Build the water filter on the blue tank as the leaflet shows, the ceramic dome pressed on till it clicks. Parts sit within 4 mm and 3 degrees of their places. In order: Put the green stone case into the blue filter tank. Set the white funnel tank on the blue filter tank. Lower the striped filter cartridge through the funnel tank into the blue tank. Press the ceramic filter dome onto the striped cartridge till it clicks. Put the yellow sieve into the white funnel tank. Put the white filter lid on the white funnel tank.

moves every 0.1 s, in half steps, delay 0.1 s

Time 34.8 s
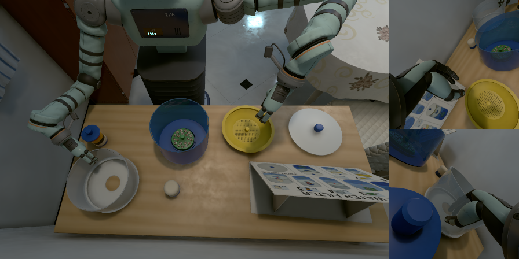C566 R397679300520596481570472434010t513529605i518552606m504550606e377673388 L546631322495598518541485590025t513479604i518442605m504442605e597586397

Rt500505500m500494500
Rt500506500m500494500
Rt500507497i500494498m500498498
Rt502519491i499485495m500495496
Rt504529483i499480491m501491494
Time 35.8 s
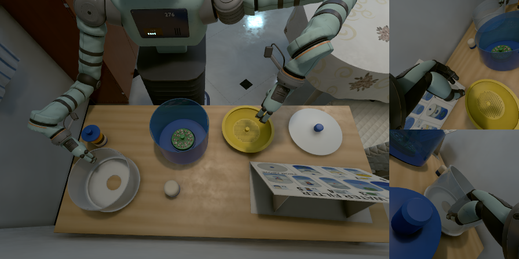C566 R397679300520596481570473434000t514535604i517545604m506544605e377672388 L546631322495598518541485590025t513479604i518442605m504442605e597586397

hold
R500494503
hold
hold
R500474503
R500450503
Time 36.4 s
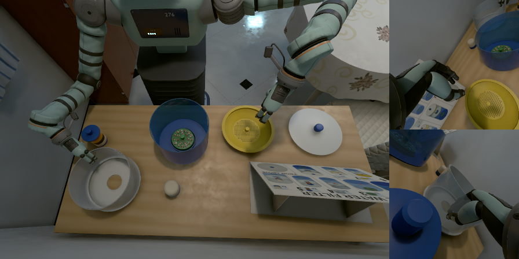C566 R397679300520596481570473434000t514535604i518545604m504544605e377673388 L546631322495598518541485590025t513479604i518442605m504442605e597586397

R505440504e487482482
R509434508498498499500i499486493e488480480
R514424511498494499500e480476477
R522416515497492497500
R527410517498492496500
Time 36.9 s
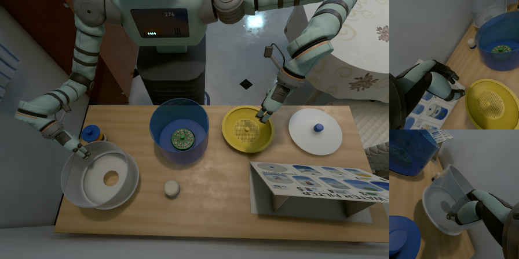C566 R399663302520596482572473435000t513535604i514545603m504544605e372667383 L546631322495598518541485590025t513479604i518442605m504442605e597586397

R532402518498490496500
R538402523497488497500e479452462
R543408527497486497500e487454462
R547422528500486497500
R551436529500484497500
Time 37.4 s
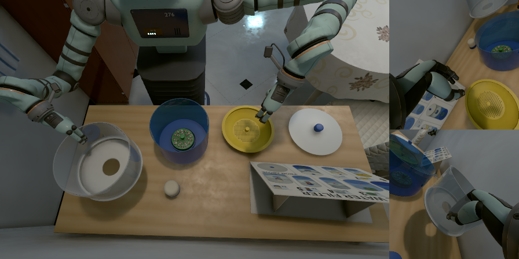C566 R409639307522596483577473443000t513535604i514545603m504544605e364654374 L546631322495598518541485590025t513479604i518442605m504442605e597586397

R559452532498482496500
R568464537497480495500e520490475
R573476540497478495500t503530482i502485492e530500475
R577486541498476496500e533504475
R577492541498476496500e536506478
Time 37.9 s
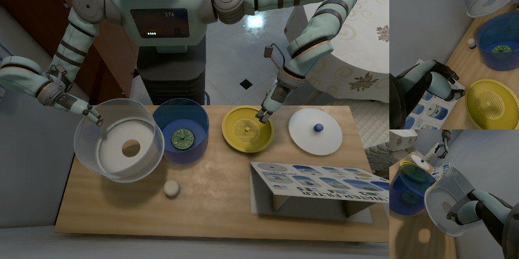C566 R424628314525596487585472455000t513535604i514545604m504544605e366647366 L546631322495598518541485590025t513479604i518442605m504442605e597586397

R571494539498478496500i498487494e538508479
R564494536498480496500i498489495e536508480
R558494534498482496500i499488494m500486491e535508482
R550494530500484497500e534506486
R546496526501486496500i499489495m500484490e530506488
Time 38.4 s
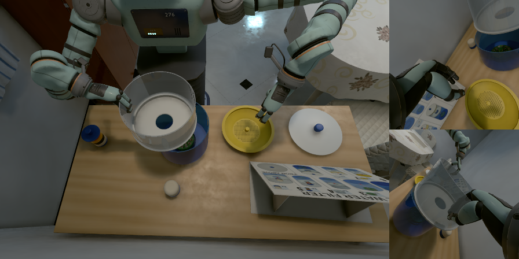C566 R446627325528596492592471475000t511535603i518545603m504546606e375648360 L546631322495598518541485590025t513479604i518442605m504442605e597586397

R538496523501488496500e528508491
R531496519500490497500e525508492
R525496517498492496500
R517500514500494497500t506530482
R511510509501496496500
